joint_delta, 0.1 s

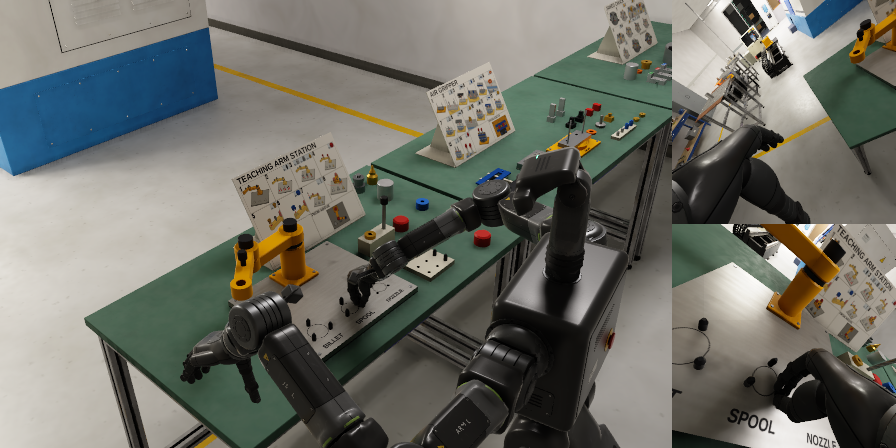R joints 79 37 -100 92 -140 70 -89, 557 -188 37, 0 0 -100, 94 -34 0, 2, tips 15 39 124, 23 56 125, 6 56 126, -10 43 56, -22 42 51. L joints 4 99 25 100 96 -80 14, 402 479 382, 0 0 -100, -100 1 0, 96, tips 15 12 123, 21 -106 124, 4 -106 125, -13 -107 122, -28 -104 102. Torso joints 323. Base. Camera -247 1076 1234, 48 -70 -53, -83 -55 -3

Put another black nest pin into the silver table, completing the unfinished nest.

R498500500498499498500498t500501500i500500500m500499499r500500500l501499500 L499501500500500501500500 B500500500
